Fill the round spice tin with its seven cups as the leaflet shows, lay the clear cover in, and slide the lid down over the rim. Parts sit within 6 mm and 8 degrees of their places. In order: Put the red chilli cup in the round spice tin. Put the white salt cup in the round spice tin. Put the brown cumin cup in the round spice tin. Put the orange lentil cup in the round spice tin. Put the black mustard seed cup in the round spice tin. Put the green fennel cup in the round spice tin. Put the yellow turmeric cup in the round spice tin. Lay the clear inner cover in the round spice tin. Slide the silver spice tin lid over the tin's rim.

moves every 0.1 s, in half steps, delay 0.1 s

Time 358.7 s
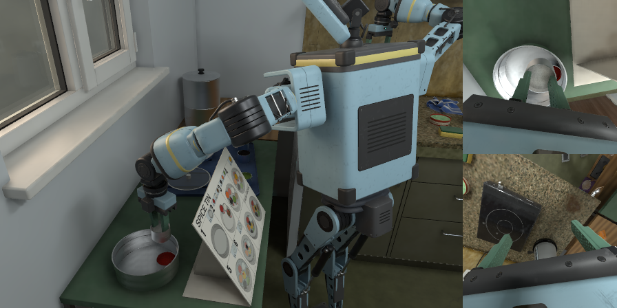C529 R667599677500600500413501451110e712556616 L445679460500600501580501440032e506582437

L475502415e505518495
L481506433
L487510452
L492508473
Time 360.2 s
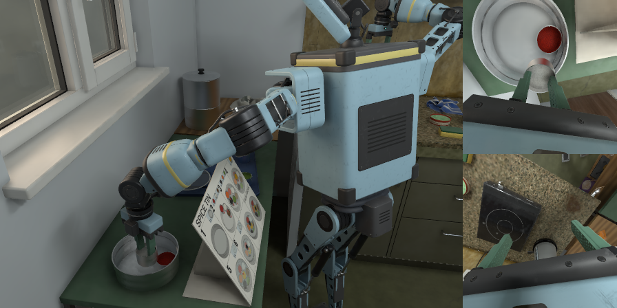C529 R667599677501600500413501451110e712556616 L440681441500600500580500440032e507587436

L500556500
L500554500
L504548499e491528504
L508542498e495524503
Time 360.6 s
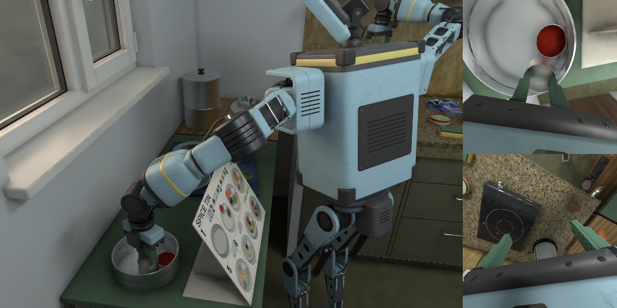C529 R667599677501600500413501451110e712556616 L440692440500600500580500440032e503592437

L508534498e495520503
L502526500
L500514500
hold
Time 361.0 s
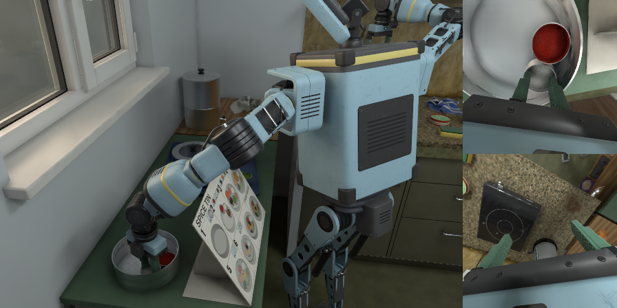C529 R667599677500600500413501451110e712556616 L441700440500600500580500440032e502597438

hold
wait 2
L500498500500500498490
L500496500500500498490
hold
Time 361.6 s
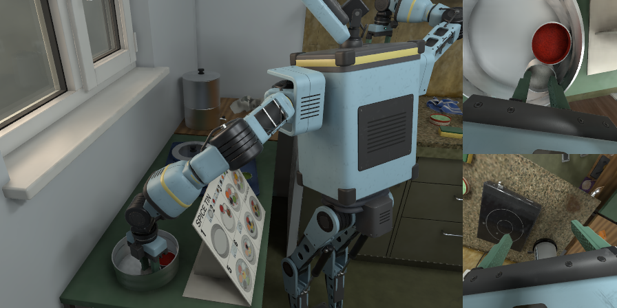C529 R667599677501600500413501451110e712556616 L441700440500600500580500440029e502597438

L500492500
L500472502
L502450508
L502444536
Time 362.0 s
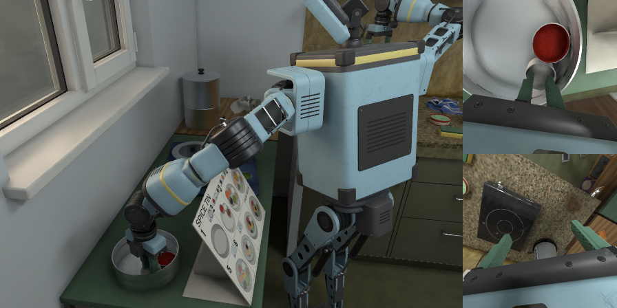C529 R667599677501600500413501451110e712556616 L441697440500600500580500440022e502595438

L501450567e504464499
L500472592e489476506
L501490604500500500500e475486516
L502500610e466494522
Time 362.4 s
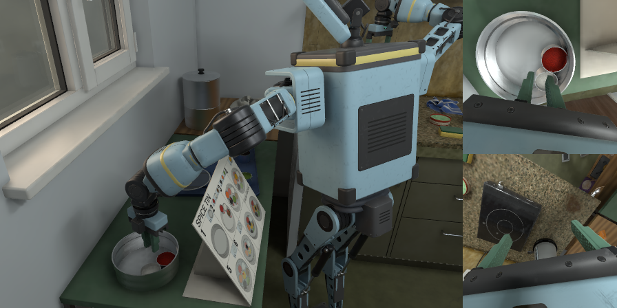C529 R667599677500600501413501451110e712556615 L441687453500600500580500440022e503587438

L502500610e460498525
L502500610500500500500e459504526
L502502610e456510530
L502502610e454512535
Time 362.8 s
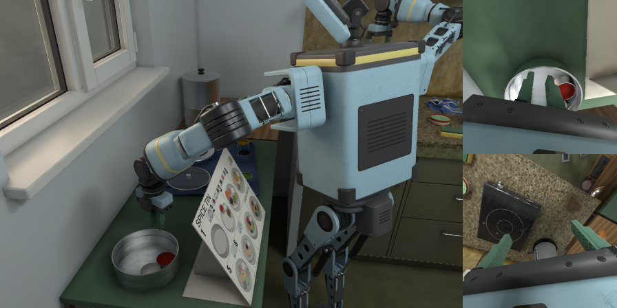C529 R667599677501600501413501451110e712556616 L441687477500600500580500440022e495587443

L506502609e455514537
L508500609e452518541
L510498608e454518543
L516500607e454520549
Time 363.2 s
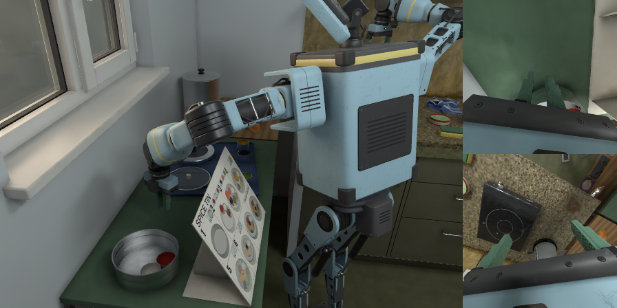C529 R667599677501600500413501451110e712556616 L442687501500600500580500440022e484590451

L524502607e454522553
L530500606
L539500602
L550500595
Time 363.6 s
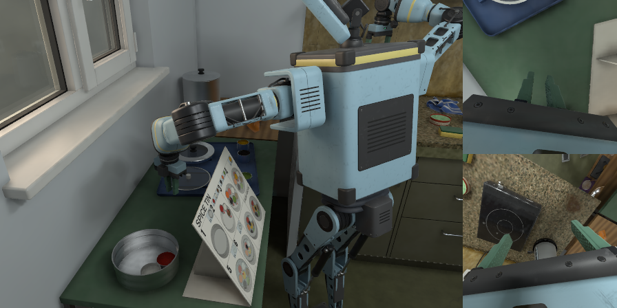C529 R667599677501600501413501451110e712556616 L447687525500600500580500440022e474594462

L561500589
L575500578
L586500565
L592500555
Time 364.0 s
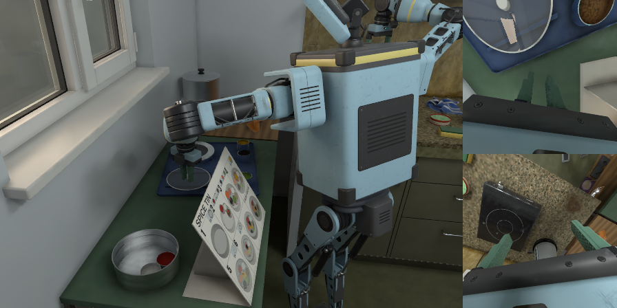C529 R667599677501600500413501451110e712556616 L460687544500600500580500440022e467598474

L595500549
L591502541500500500500
L582502535e484516557
L563508527
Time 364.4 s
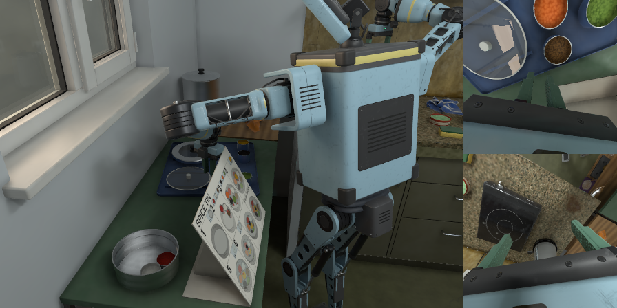C529 R667599677501600500413501451110e712556616 L481687555500600500580500440022e463602485

L546512521
L525510509
L507504503
hold
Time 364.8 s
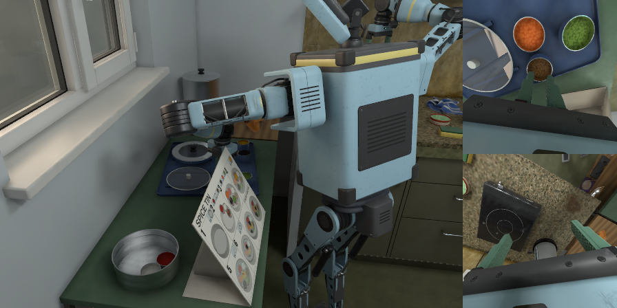C529 R667599677501600500413501451110e712556616 L491689560500600500580500440022e461605494

L500500500
L500502500500500500494
L498518500
L498534498
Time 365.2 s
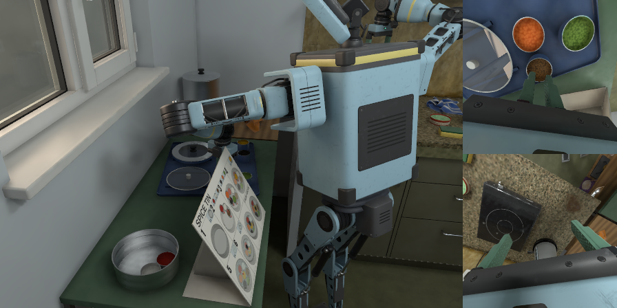C529 R667599677501600500413501451110e712556616 L491690560500600500580500440016e461605494

L498538498
L500536500
L500530500
L500522498
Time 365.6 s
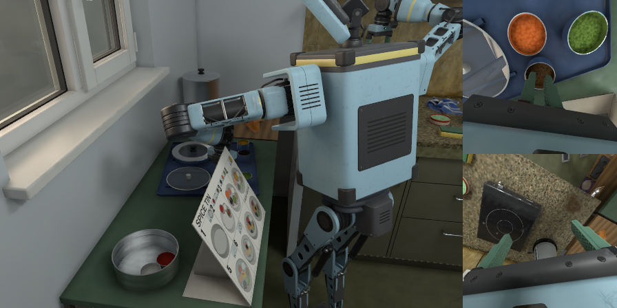C529 R667599677501600500413501451110e712556616 L491698559500600500580500440016e461608496

L500512500
hold
hold
hold
L498500500500502500526
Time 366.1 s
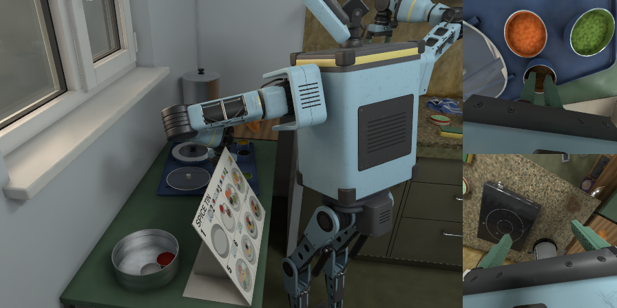C529 R667599677501600500413501451110e712556616 L491700559500600500580500440016e461609497

hold
L500500500498502500500
hold
L500498500500502500500
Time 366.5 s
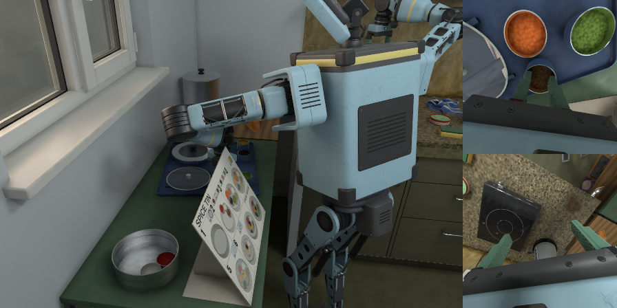C529 R667599677501600500413501451110e712556616 L491700559500600499579500439031e461609497

L500494500
L500474500
L498448500
L487426497
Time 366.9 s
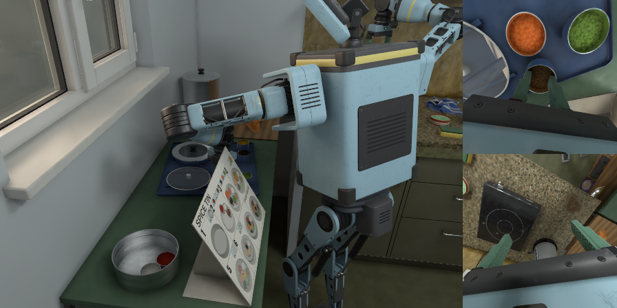C529 R667599677501600500413501451110e712556616 L491696559500600500579500439032e461608496

L471416490
L445430482
L418454473
L401478469
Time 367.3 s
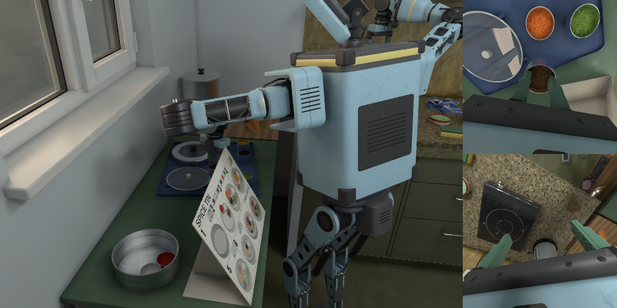C529 R667599677500600500413501451110e712556616 L482681557500600500579500439032e462602487

L397492468
L399500461
L404500454
L413500439
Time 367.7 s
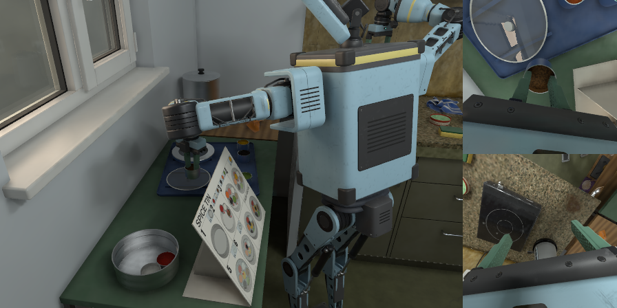C529 R667599677500600500413501451110e712556616 L460679548500600500579500439032e466598477

L422498427
L434498416e529490446
L443500408e535492443
L452500404500498500500
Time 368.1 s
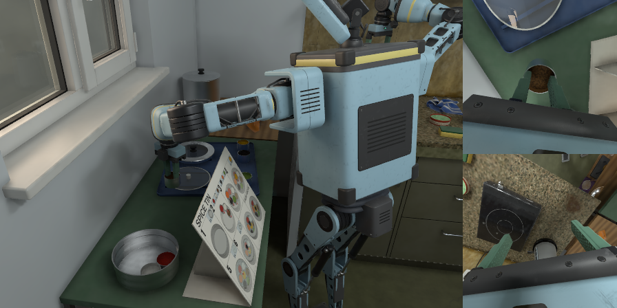C529 R667599677500600500413501451110e712556616 L443679532500600500579500439032e471595467

L460500400500498500500
L469500396
L473498395
L477498395
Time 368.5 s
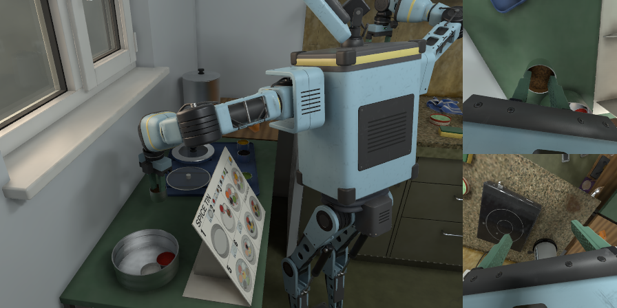C529 R667599677501600500413501451110e712556616 L435679510500600500579500439032e479593456

L481500394e542492460
L483500393e541496464
L485500393500498500500e538496469
L486498392e535496472
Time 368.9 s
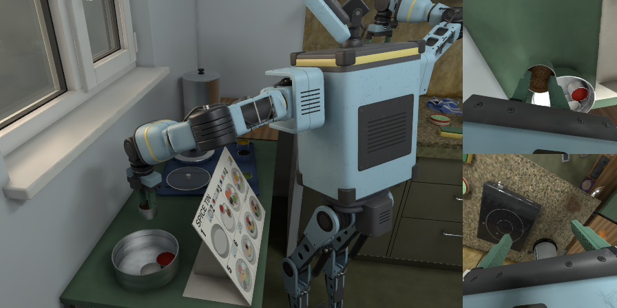C529 R667599677500600500413501451110e712556616 L431679487500600500579500439032e488591448

L486498392e530498477
L484498393e525502482
L485500395e520506487
L487500405e514508491
